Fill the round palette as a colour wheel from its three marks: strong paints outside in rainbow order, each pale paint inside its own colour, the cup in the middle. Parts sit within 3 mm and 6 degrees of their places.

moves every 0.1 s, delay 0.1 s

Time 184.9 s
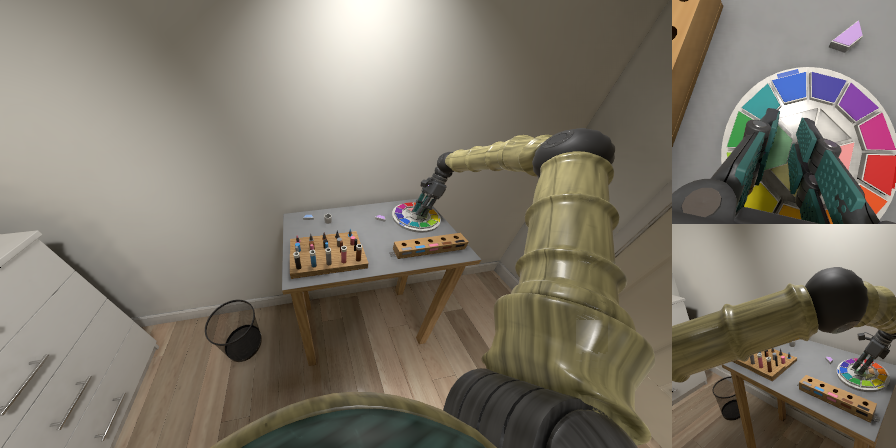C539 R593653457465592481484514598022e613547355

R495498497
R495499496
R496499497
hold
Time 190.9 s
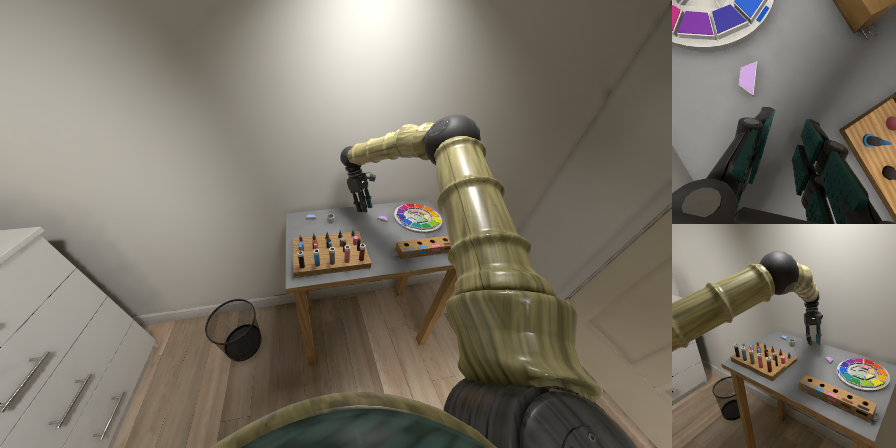C539 R529647463531593479445500416032e563545378

R439501507500467500500
R438504509500472501500
R435505508501481501500
R433504506501491500500e448518501
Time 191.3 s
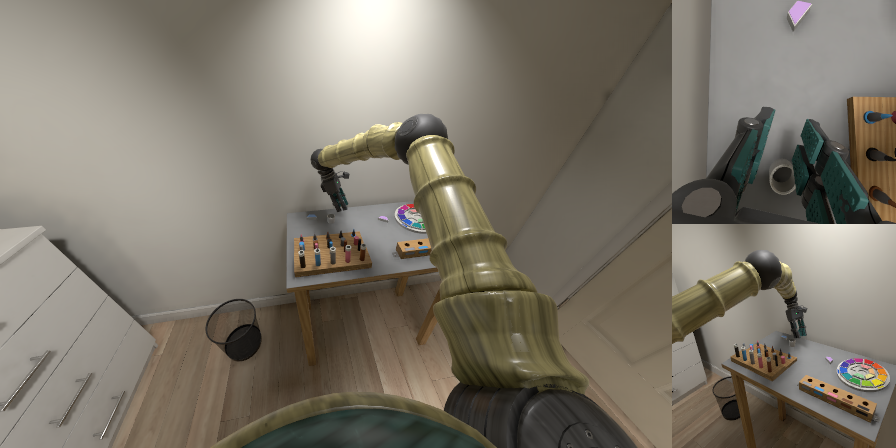C538 R502647467538593496492499400032e546546380

R439506504e451525500
R451509504
R467510503501500501500
R481509501
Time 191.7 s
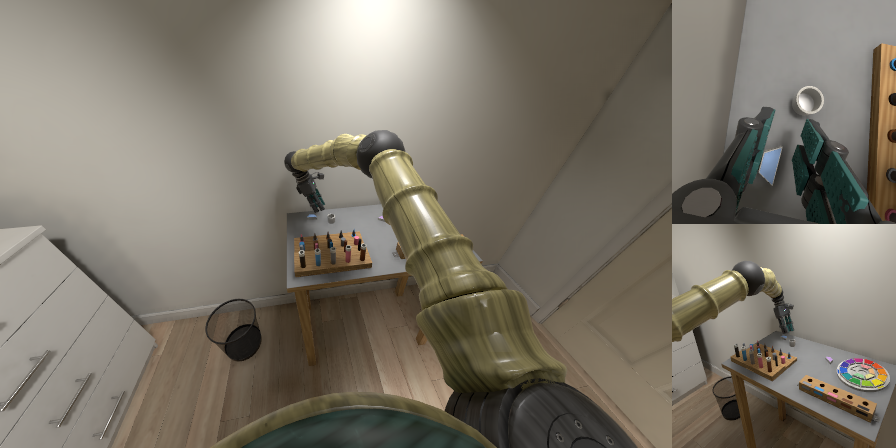C538 R477650469538592500500499400032e525555380

R491505500
R497502500
hold
hold
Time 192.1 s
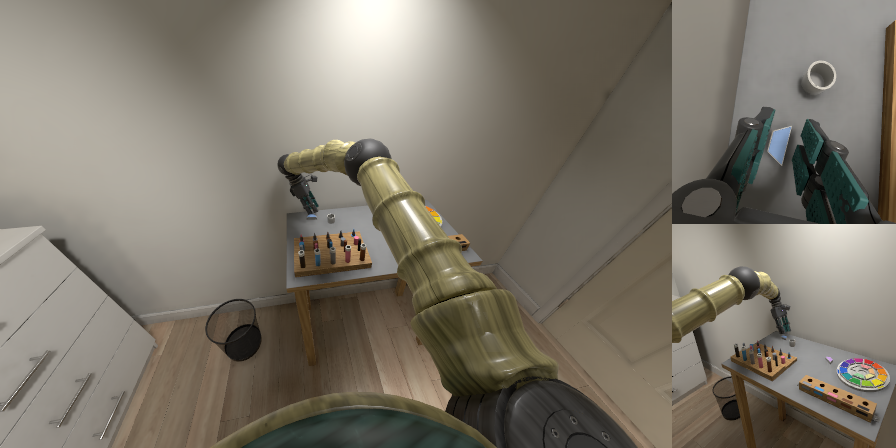C538 R471652469537593500501500400032e520559380

hold
hold
R500500500
R501500501
R501500501
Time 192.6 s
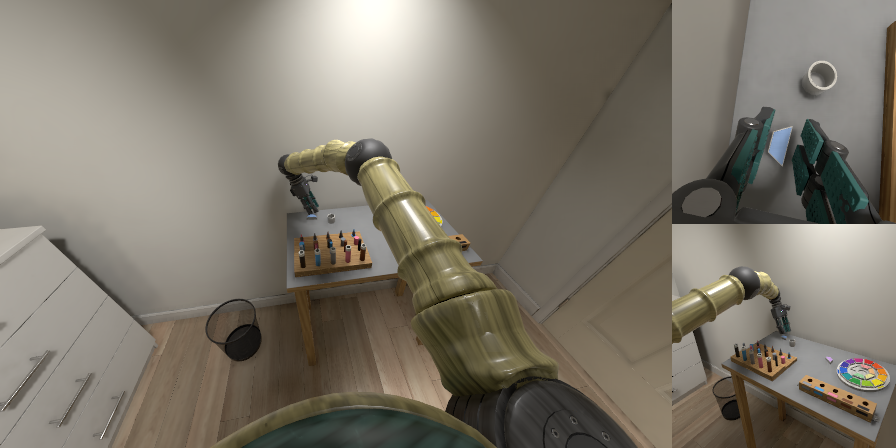C538 R472652469537593501501500400032e520559380

hold
hold
R500508498500499500500
R501517498
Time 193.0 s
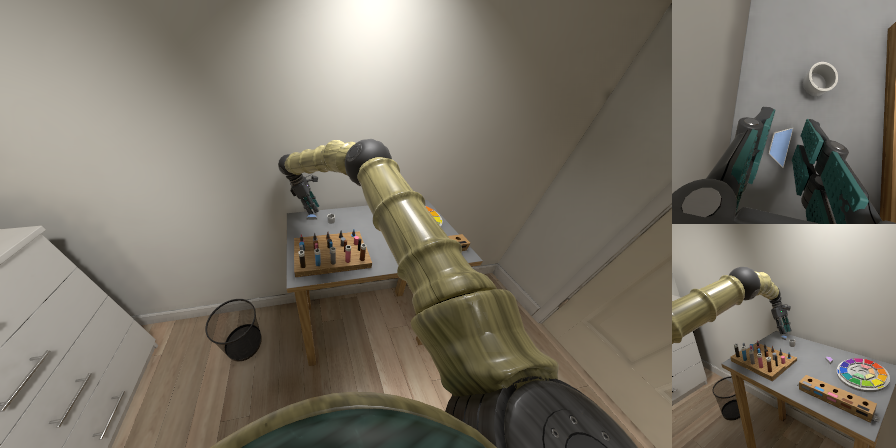C538 R472653470537593501501500400032e520559380

R501518498500499500500
R500512499
R499505499
R499502499500500500482
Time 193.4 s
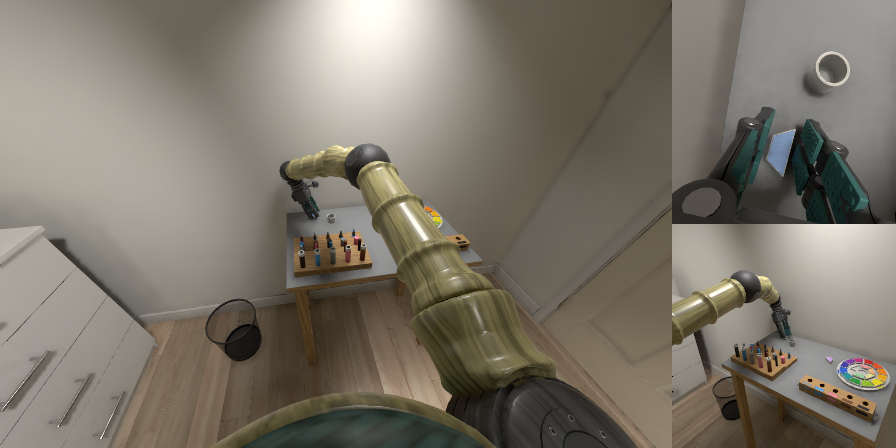C538 R472660469537593501502500400032e520562380

hold
hold
hold
R500499500
R500493500
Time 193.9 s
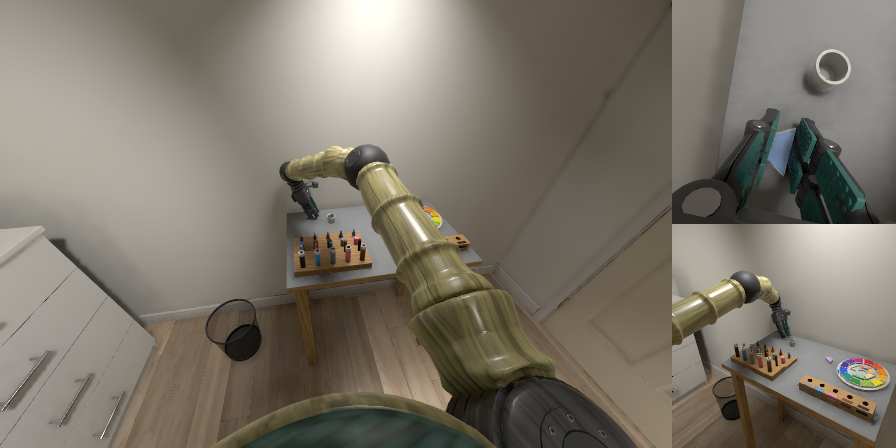C538 R472660469537593501502500400022e519562380

R503483500
R515471499500503500500e517481501
R529465497499507500500e529475501
R548469496498510500500e541474501
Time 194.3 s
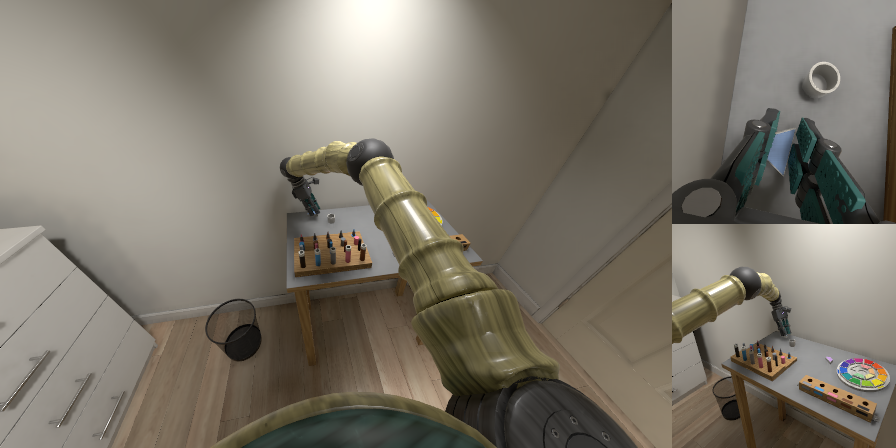C538 R475653469538593501501500400022e523557380

R562478495497513500500e549478501
R568486495497515500500e552484500
R569490495497516500500e551489499
R570494495497516500500
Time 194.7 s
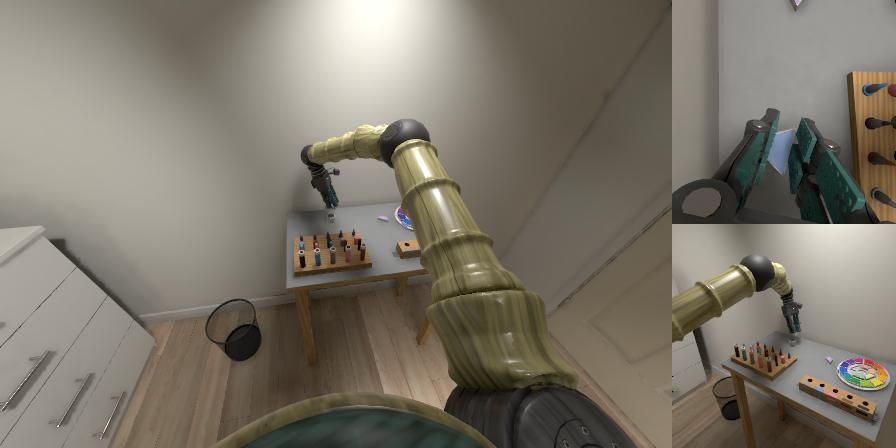C538 R499643467536593491483498402022e543547380

R571497494497515501500
R570499494497515501500e548498495
R569501494497515500500e547502493
R569502495498515500500e545504493
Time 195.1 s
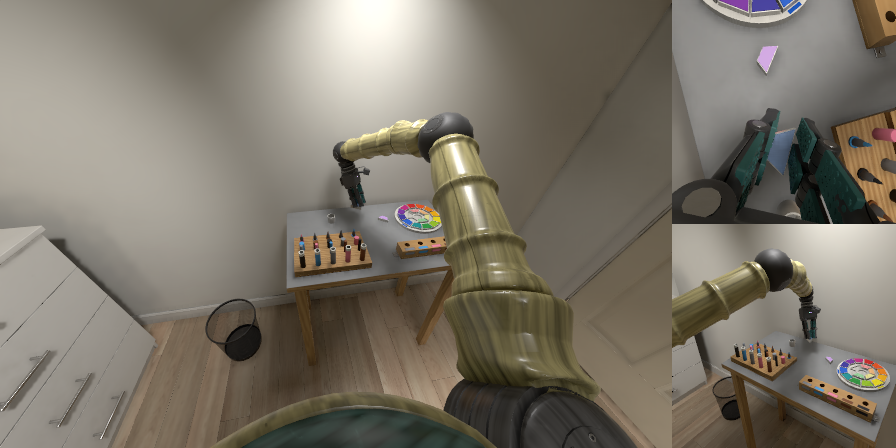C538 R529641465531593480461493408022e565544379

R569504495498515501500e544506492
R568506495498515501500e541509491
R568507495498515501500e539511491
R566509495498514501500e535512491
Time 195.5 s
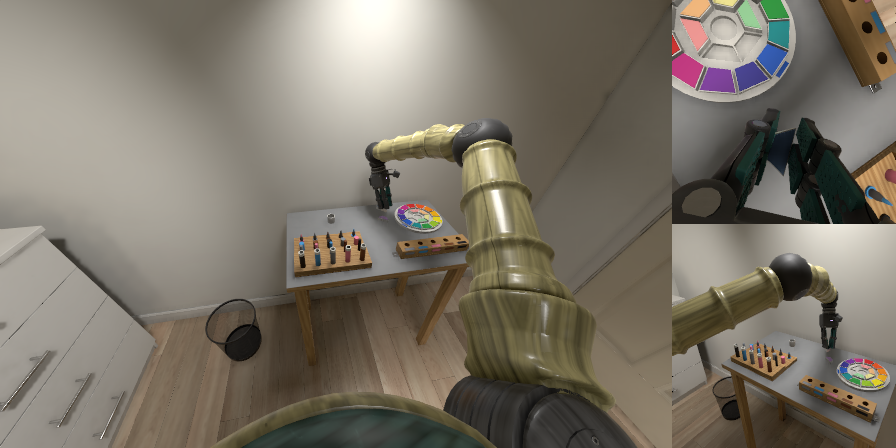C538 R560644463524592470441490420022e584547375

R563511495499513501500e532514492
R554513495499512500500e525515493
R542513496499509500500
R526511498499505500500
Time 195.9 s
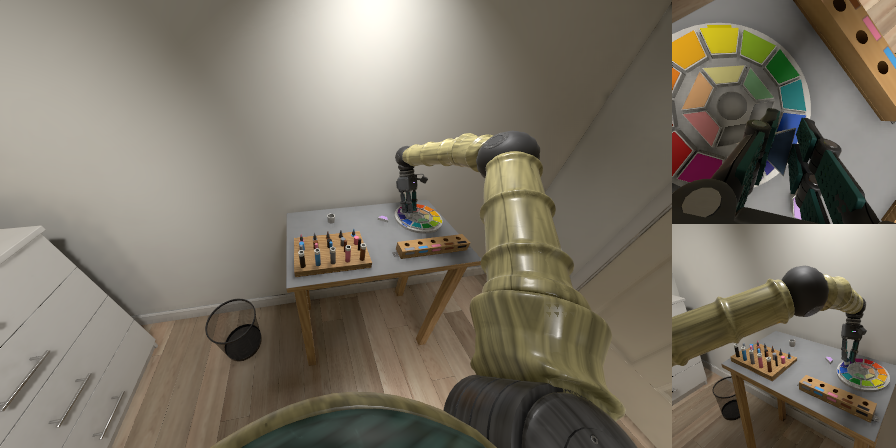C538 R587648462516592464426487434022e598553372

R512508498500503500500
R503504499
hold
hold
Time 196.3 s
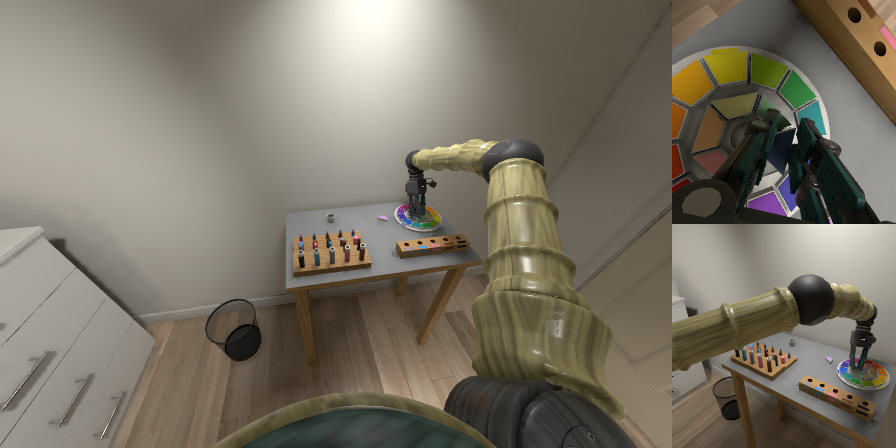C539 R594653461513592462423486438022e600556371

hold
hold
R498498498
R497498498
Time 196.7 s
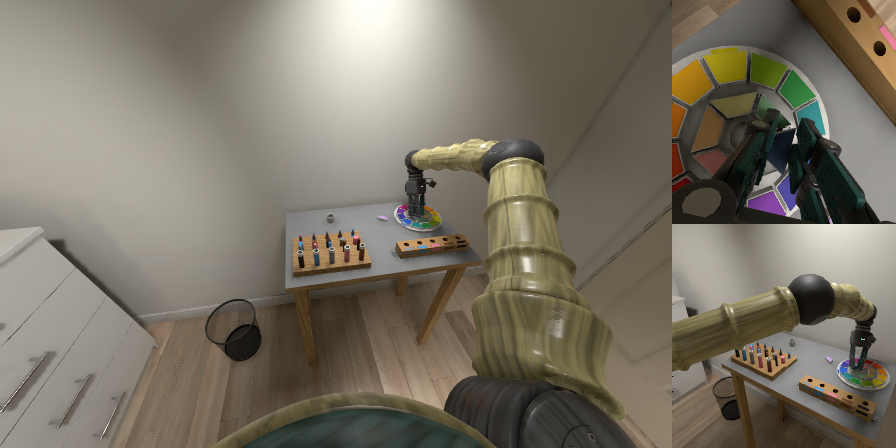C539 R593653461513592463423486438022e600555370

hold
hold
hold
R502506500
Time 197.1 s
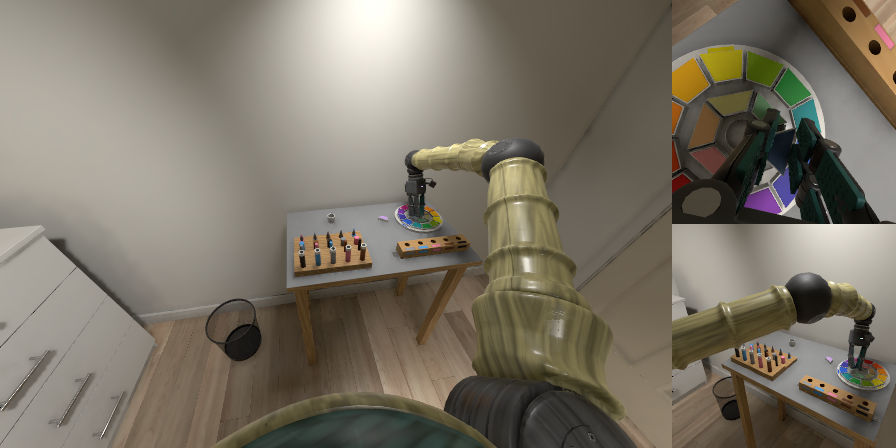C538 R594652461514592463423486438022e601555371

R501510500500499500500
R500510500
R499506500
R500502500
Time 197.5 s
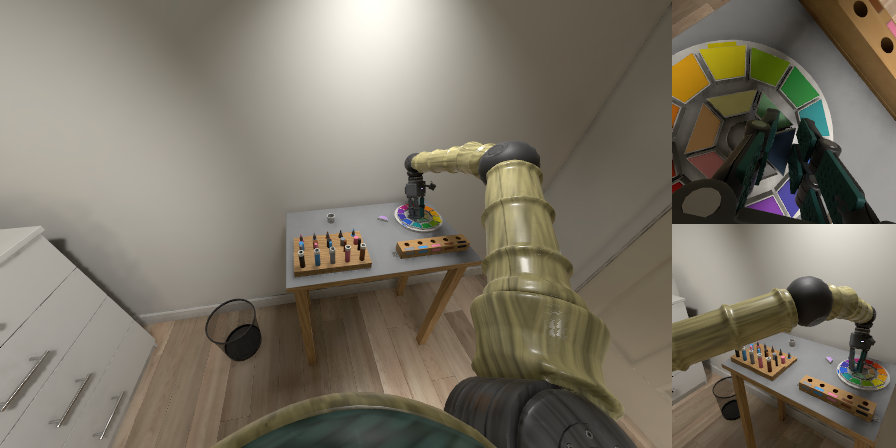C539 R594656461514592462423486438022e600557372

R501500500501500499500
R499501499504500495500
R498503497507500491500
R498502497506500492500
